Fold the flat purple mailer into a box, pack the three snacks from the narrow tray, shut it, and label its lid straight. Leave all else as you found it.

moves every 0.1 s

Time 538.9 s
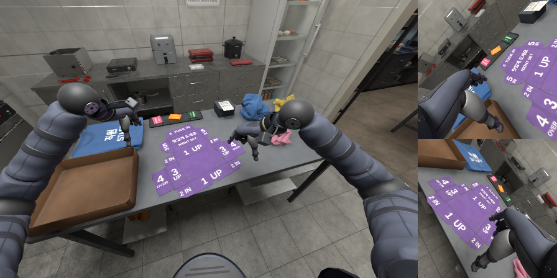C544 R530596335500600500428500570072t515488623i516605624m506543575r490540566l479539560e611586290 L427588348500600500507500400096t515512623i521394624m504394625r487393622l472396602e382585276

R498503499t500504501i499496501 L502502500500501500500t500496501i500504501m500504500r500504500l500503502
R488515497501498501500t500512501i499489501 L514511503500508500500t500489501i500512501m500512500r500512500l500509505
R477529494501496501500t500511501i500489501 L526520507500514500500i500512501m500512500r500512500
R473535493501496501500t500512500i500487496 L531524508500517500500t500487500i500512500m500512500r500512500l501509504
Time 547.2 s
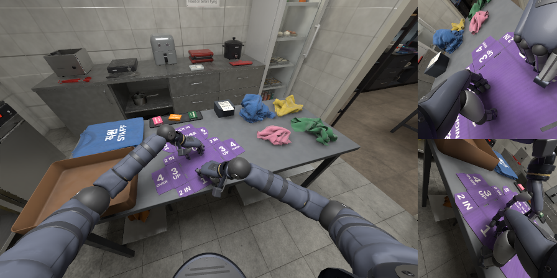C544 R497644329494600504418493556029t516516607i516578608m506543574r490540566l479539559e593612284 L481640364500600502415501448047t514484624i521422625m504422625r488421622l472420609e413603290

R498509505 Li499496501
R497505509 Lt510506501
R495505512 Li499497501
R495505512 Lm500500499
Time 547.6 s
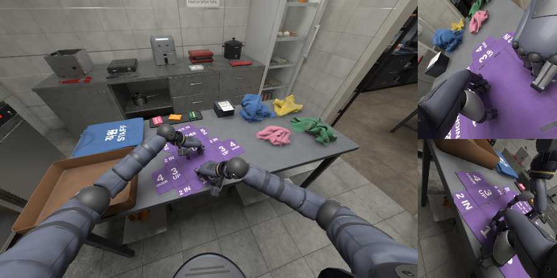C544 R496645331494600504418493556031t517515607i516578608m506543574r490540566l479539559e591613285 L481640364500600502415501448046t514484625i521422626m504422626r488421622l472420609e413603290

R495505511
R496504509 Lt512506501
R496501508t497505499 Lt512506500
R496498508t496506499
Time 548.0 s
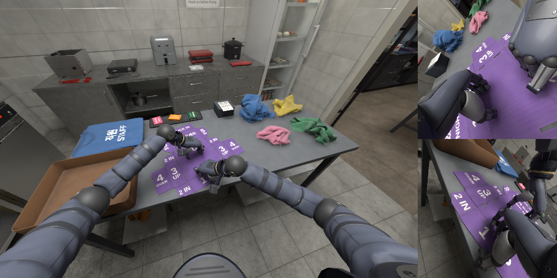C544 R495644332495600504418494557034t519512608i516578608m506543574r490540566l479539559e589612286 L480640364500600502415501448046t513484625i520423626m504422625r488421622l472420609e413603290

R496494509500500501500t496507498 Lt513506500
R496490509t495508497 Li501495500
R495487511t494509496 Lt508503500
R494487512t494510495 Lt499497500i501500499
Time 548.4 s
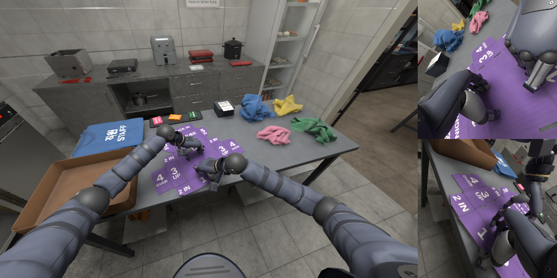C544 R495641333495600504418494557034t519512610i516578608m506543574r490540566l479539559e589611288 L480640364500600502415501448050t520487624i520422625m504422625r488421622l472420609e413603290

R493486514t493510494 Lt497492500i501504500m500501500
R492486516t492511493 Lt497486499i501507500m500503500
R492489516t496505496 Lt499484499i501508500
R496491511t502496502
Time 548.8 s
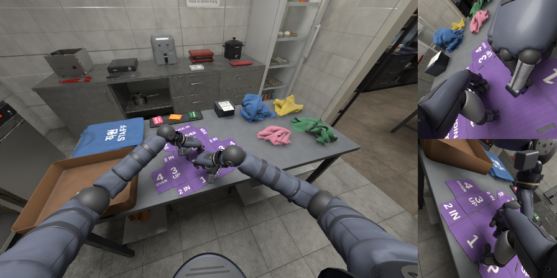C544 R493635337494600504418493557023t512523604i516578608m506543574r490540566l479539559e587609291 L481640363500600501415501447049t517487624i520422625m504425625r488421622l472420609e414603290

R508490500t504494503 Lt499486499
R520492490t503495502 L499522498t499489499i500507499
R525501488 Lt499491499i501505499m500499500
R522510490t500499500 Lt499493500i501504500
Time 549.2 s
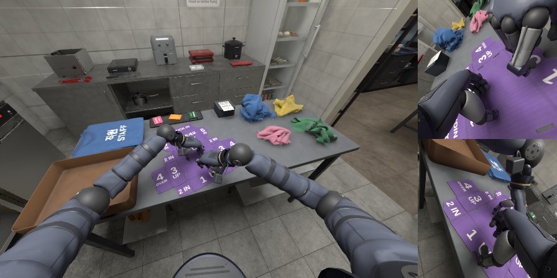C544 R499632333494600505418493557029t516517607i516578608m506543574r490540566l479539559e593608289 L481640364500600501415500447048t516487624i520422625m504425625r488421622l472420609e413603290

R512509496 L498522498t499493500
hold
hold
R493511501 L497524498t500491499
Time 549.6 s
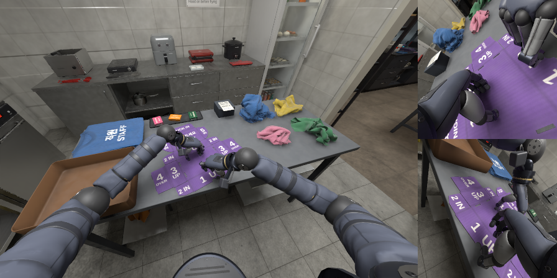C544 R502634332494600504418493557029t516516607i516578608m506543574r490540566l479539559e596608286 L481640363500600501415501447048t516487624i520423625m504424625r488421622l472420609e413603290

R488519499 L498525498t499491500
R487522499 L498527498
R489521500 L498528498
R493518502 L497529498i501503500
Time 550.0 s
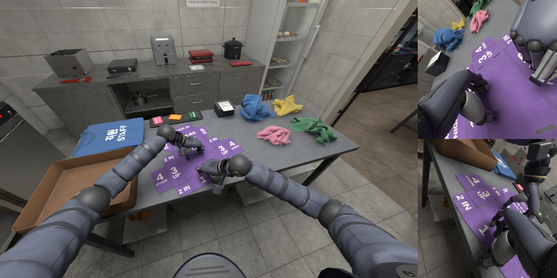C544 R497642330494600504418493557029t516516607i516578608m506543574r490540566l479539559e592612285 L481640364500600501415501447049t516488624i520424625m504424625r488421622l472420609e414603290

R497515504 L497530498t500490500
R498510507
R496504510 Lt499489499
R495503512
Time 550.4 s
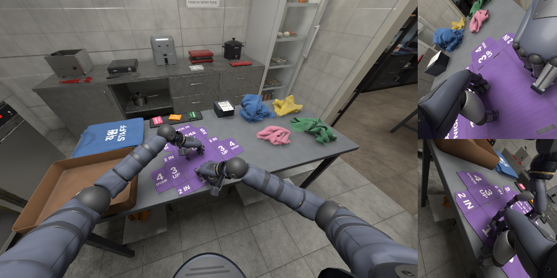C543 R496645332494600504418493556029t516517607i516578608m506543574r490540566l479539559e590613285 L481640364500600501415500447049t516488624i520424625m504424625r488421622l472420609e414603291

R495503512 Li500504500
R497504510 Lt500488499
Lt500488500m500501500
hold
hold
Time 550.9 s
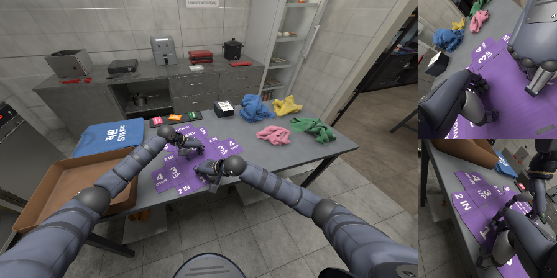C543 R495645333494600504418493557032t518514607i516578608m506543574r490540566l479539559e589613287 L480640365500600501415501447049t515488624i520423624m504425625r488421622l472420609e413604291

R498504507t498503499e501498503
R498502508t497504499
R497500508 L497530498
R497497508
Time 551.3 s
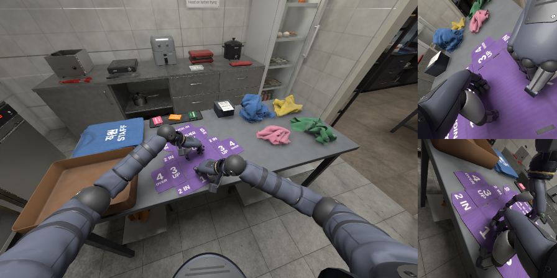C543 R495644333495600504418493557032t518514608i516578608m506543574r490540566l479539559e589612288 L481640364500600501415500447048t515488624i520424624m504425625r488421622l472420609e413603291

R497493509t496505498
R496491510 Lt500489500i501503501
Rt495506497
R497498509 Lt500490500m500499501
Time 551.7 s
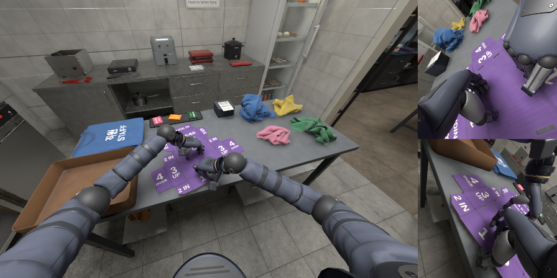C543 R494641334494600504418493557032t518513609i516578608m506543574r490540566l479539559e589611289 L481640364500600501415501447048t515488624i519424625m504425625r488421622l472420609e413603291

Rt495507496 Lm500499500
Rt495508496
R497500509t495508495 Lt500492500i501502500m500499500
R496495511t494508495
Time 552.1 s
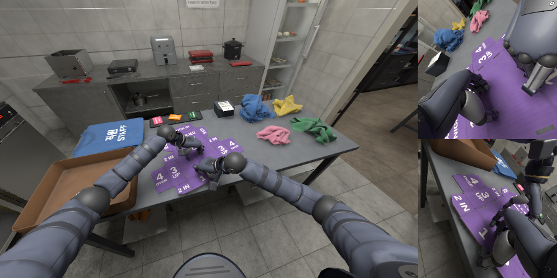C543 R494641334494600504418493557031t517515608i516578608m506543574r490540566l479539559e589611289 L480640364500600502415501447049t515488624i519424625m504424625r488421622l472420609e413604291

R494490513
R493487516t494507495 Lt500490500
R492487518 Lt501489500i502503500
R491489520t494507495 Lm500501500
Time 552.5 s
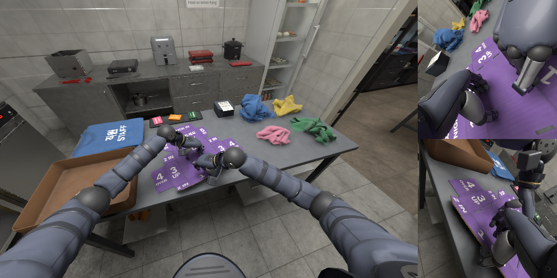C543 R493636336494600504418493557028t516517606i516578608m506543574r490540566l479539559e587609292 L480640365500600502415501447049t515488624i519424625m504424625r488421622l472420609e413604291

R492492518t495505496
R503495508 Lt501489500
R516497497t497501498
R523502492t498498499
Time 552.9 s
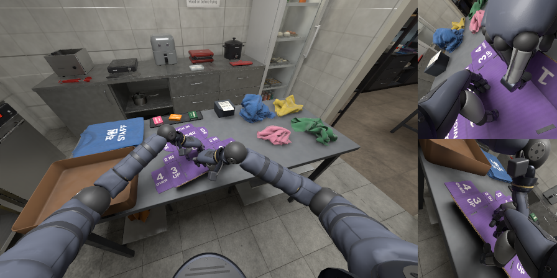C544 R496632336494600505418493557023t512523604i516578608m506543574r490540566l479539559e590608292 L481640364500600501415500447049t516488624i521424624m504424625r488421622l472420609e414603290

R523509491t502495502
R513509496t504494503
Rt504495502
Rt502497501
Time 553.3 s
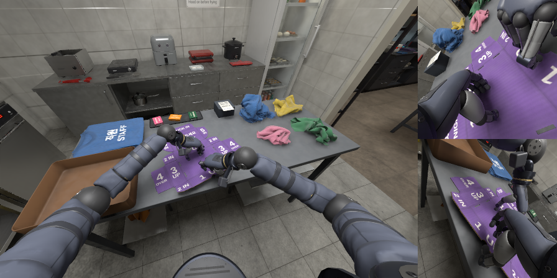C543 R501634333494600505418492557028t515518606i516578608m506543574r490540566l479539559e595608288 L481640364500600501415500447048t516488624i521424624m504425625r488421622l472420609e414603291

hold
R500502504
hold
R500503505
hold
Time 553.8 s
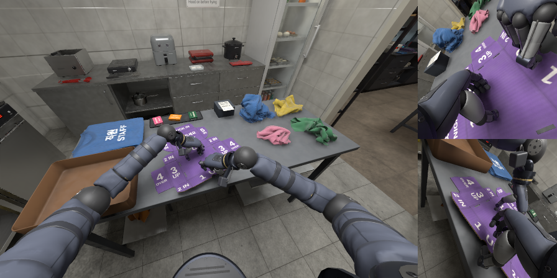C544 R502634333494600504418493557029t516516607i516578608m506543574r490540566l479539559e595607288 L481640364500600501415500447048t516488624i521424624m504425625r488421622l472420609e414603291

R500503505
hold
Lt500490500
hold
R504503507500502501500t500494508i499508511
R511503512501506502500t500490515i499513518
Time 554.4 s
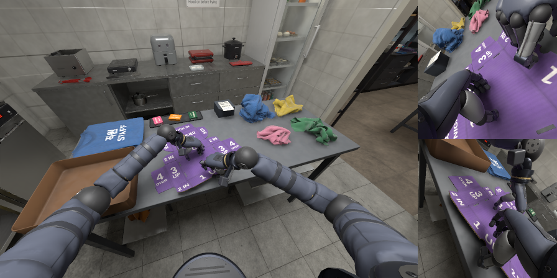C544 R503634334493600505419491559034t516514611i515582615m506543574r490540566l479539559e596607287 L481640364500600501415500447048t516488624i521424624m504425625r488421622l472420609e414603291

R511504513502507503500t500488516
R504505510502503503500t500493510
R499506507502501503500t501497504i500500501
R498507506502500504500t500500501
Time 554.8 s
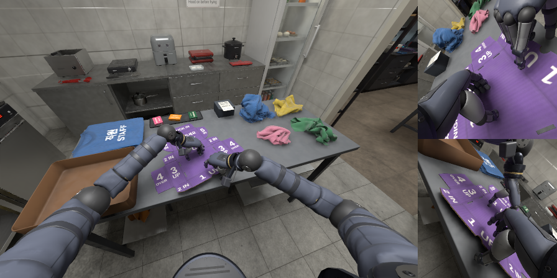C544 R505635337488599509423485562048t516504624i515591626m506543574r490540566l479539559e599608284 L481640364500600501415500447048t516488624i521424624m504425625r488421622l472420609e414603291

R498507505502500503500t500499500
R497507507t499498500
R496507507
R497507507
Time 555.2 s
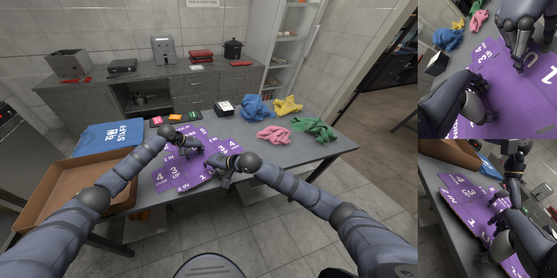C544 R503637338486598511423482562050t515503625i515591625m506543574r490540566l479539559e598610283 L481640364500600501415500447048t516488624i521424624m504425625r488421622l472420609e414603291

R497506508
R496504510
R494500511
R494496512
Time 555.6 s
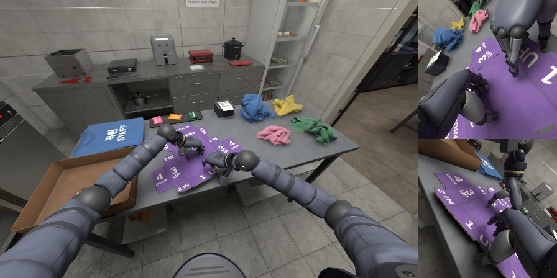C544 R502637341486598511423482562050t515502625i515591625m506543574r490540566l479539559e596610284 L481640364500600501415500447048t516488624i521424624m504425625r488421622l472420609e414603291

R495491515
R496485519499502499500t500501500
R497484526498505498500
R499486533497507497500t497503500
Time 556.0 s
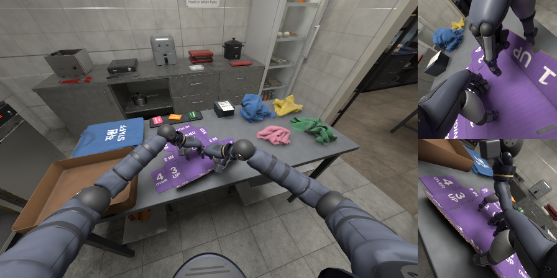C543 R500630348489599510426485566053t518499624i515591625m506543574r490540566l479539559e592608290 L481640364500600501415500447048t516488624i521424624m504425625r488421622l472420609e414603291

R500492539496509496500t496504500
R501499542495511496500t495506500
R502505541495511496500t494507500
R503510540496510496500t494508500
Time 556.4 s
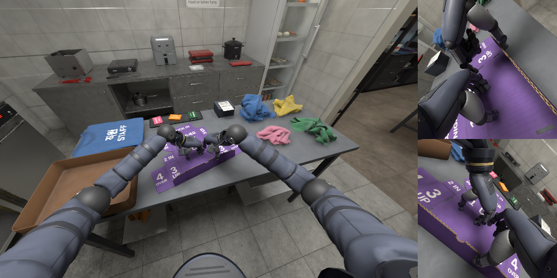C543 R501629363496600505437494577053t516499624i515590626m506543574r490540566l479539559e583604299 L481640364500600501415500447048t516488624i521424624m504425625r488421622l472420609e414603291

R501515535496508497500t495509500
R500519528497505498500t495509501
R499517520499503498500t495509501
R500511512
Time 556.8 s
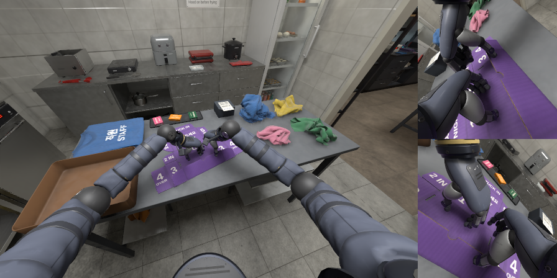C543 R501633371499600501442498582055t516497624i515591625m506543574r490540566l479539559e576603303 L481640364500600501415500447048t515487624i521424624m504425625r488421622l472420609e414603291

Rt495512501
Rt495514501
Rt494515501
R503505503t497505501i500494491 Lt501483499i500510500m500502500r500508500l500507500
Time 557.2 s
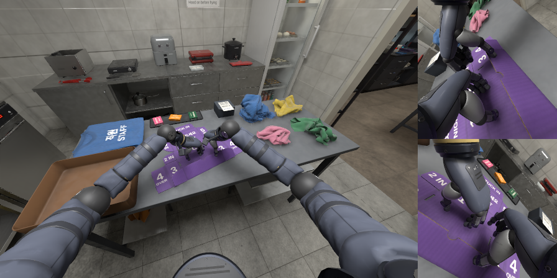C543 R501633371499600501442499582054t516498624i515591625m506543574r490540566l479539559e576603304 L481640364500600501415500447048t515487624i520423624m504425625r488422622l472420609e414603291

R506497496501498501500t499503501i501489484 Lt502471495i500516498m500505499
R509491490501497501500t499501500i501489483 Lt503463491i500520496m500507498r500506500
R512487486501496501500t499500500i501490490 Li500520496r500502500
R520485485500493500500t499500500i501490497 Lt503463490i500514497m500505499l500501500
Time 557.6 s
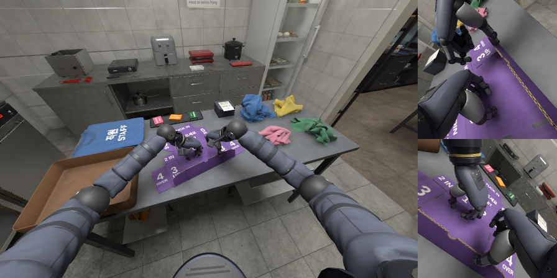C543 R506626365499600503438496579046t515499624i516576608m506543574r490540566l479539559e583603301 L480640364498600500415498447027t516479622i520442621m504431623r488429622l472427609e414603291

R531486486498489499500i502490499 Lt502467491i500506499m500505500
R539488487498487499500t500504500i500499499 L505523503500501498500t502470492i500502500
R542488487498487500500t501520499i501492497m500500498r500501498l500500498 L505512501t501486497i500498501
R541486486499489501500t500506497i500497500m500500501r500501500l501500500e539484481 L502500499t500500502i500491504m500496504
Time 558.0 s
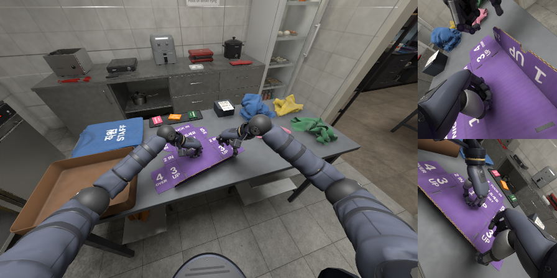C544 R522619356499600502425498566032t515509624i517567606m506543573r490540565l479539559e597598294 L480641362499600500415499448000t516457618i520446620m504439621r488432621l472427609e413603289

R541485486501492503500t500507491i500496501m500500501r500500501e540484476 L501489499499501499500t500506504i500490505m500494504
R544485487503495505500t501507483i500498502m500500501l500500501 L501475499499504500500t499520506i501483505m500490504
R545487487504497506500t501509485 L500464497499508502500i501489503m500494502
R529492492t501508490i500498500 L500474497500507502500
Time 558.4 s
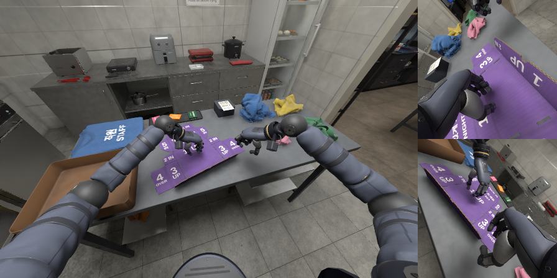C544 R540613351492599507421489561021t516518608i518565608m506543574r490540566l479539559e615591281 L481629361498600499411497454029t515474624i521430626m504430625r488429622l472427609e413599292

R508498498501499501500t501507496 L498492499i500499500
Rt501511499
R498502501t500506498i501493497m500500499r500500498l500500499 L499502501
Rt500498500i500500499r500500499
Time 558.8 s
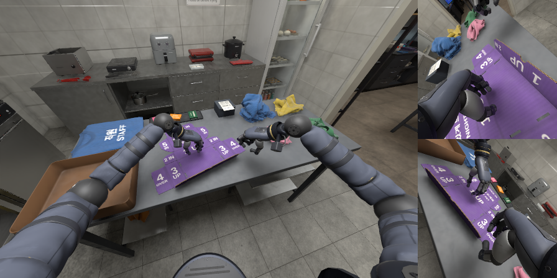C544 R541613350491599507421489560010t517527606i518561607m506543574r490540566l478539559e617590279 L481629361497600499411497455031t515476624i521430626m504430625r488429622l472427609e413598292

Rt500502500i500501500m500500501l501500500
Rm500500501r500500501
hold
R499500500t500501499i500498499 L499500500
